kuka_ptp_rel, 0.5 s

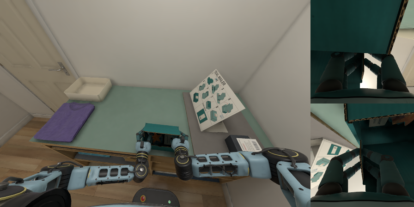R joints 51 38 -106 123 -17 -90 20, 426 -102 123, 85 -4 -53, 10 99 7, 0, tips 19 -9 129, 19 4 128, -19 8 129, -19 -6 128. L joints 18 33 -85 103 -64 -80 21, 438 97 108, 99 5 -12, -6 100 -8, 0, tips 18 9 129, 19 -5 128, -19 -6 129, -19 7 128. Torso joints 844. Base. Camera 132 8 694, 68 6 -73, 9 -100 0

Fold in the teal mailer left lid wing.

R: PTP_REL {A1 -0.04, A2 0.01, A3 0.01, A4 0.03, A5 -0.05, A6 -0.03, A7 -0.01}
R: GRIP(8.7)
R: SET_thumb({thumb_x 0.1, thumb_y -19.4, thumb_z 7.6})
R: SET_index({index_x 0.0, index_y 23.9, index_z 11.6})
R: SET_middle({middle_x 0.0, middle_y 25.8, middle_z 12.2})
R: SET_ring({ring_x 0.0, ring_y -26.6, ring_z 13.5})
L: GRIP(0.1)
